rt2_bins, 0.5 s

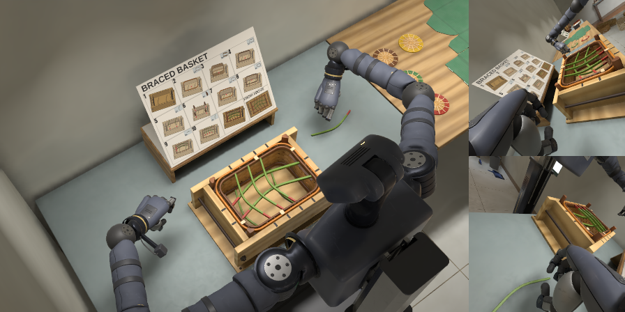R 484 -368 846, -9 -3 -100, -56 83 3, 9, tips 17 29 106, 18 64 108, 7 43 74, -10 40 66, -21 39 59. L 438 315 962, 13 -28 -95, -39 87 -31, 8, tips 18 -30 107, 18 -63 108, 6 -43 74, -10 -41 66, -21 -39 59. Base. Camera -219 554 2410, 42 -30 -86, -59 -81 0

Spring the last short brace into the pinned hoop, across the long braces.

0 127 151 120 133 113 232 231 128 128 128 128 128 128 128 128 128 128 128 128 128 128 128 128 128 128 128 128 128 232 128 128 128 128 128 128 128 128 128 128 128 128 128 128 128 128 128 128
